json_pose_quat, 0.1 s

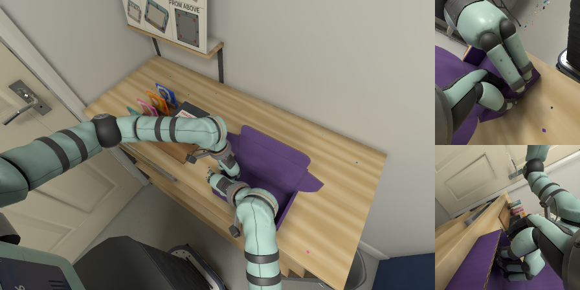R 436 52 55, 28 31 -91, -13 95 29, 22, tips 13 22 105, 18 57 106, 4 57 105. L 482 65 26, 3 25 -97, -11 96 25, 6, tips 13 -29 104, 18 -48 105, 4 -47 103. Base. Camera 281 -133 646, 36 40 -84, 68 -73 -6
{"right": {"position": [0.436, 0.052, 0.055], "rotation": [0.151, -0.042, 0.975, 0.154], "gripper": 0.022, "thumb": [0.013, 0.022, 0.105], "index": [0.018, 0.057, 0.106], "middle": [0.004, 0.057, 0.105]}, "left": {"position": [0.482, 0.065, 0.026], "rotation": [0.020, -0.055, 0.990, 0.126], "gripper": 0.006, "thumb": [0.013, -0.029, 0.104], "index": [0.018, -0.048, 0.105], "middle": [0.004, -0.047, 0.103]}, "base": [0.000, 0.000, 0.000]}

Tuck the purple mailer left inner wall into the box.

{"right": {"position": [0.434, 0.052, 0.061], "gripper": 0.025, "thumb": [0.013, 0.019, 0.105], "index": [0.018, 0.060, 0.106], "middle": [0.004, 0.056, 0.104]}, "left": {"position": [0.481, 0.066, 0.023], "rotation": [0.018, -0.055, 0.990, 0.126], "gripper": 0.000, "thumb": [0.014, -0.037, 0.101], "index": [0.017, -0.046, 0.104], "middle": [0.004, -0.042, 0.101]}}
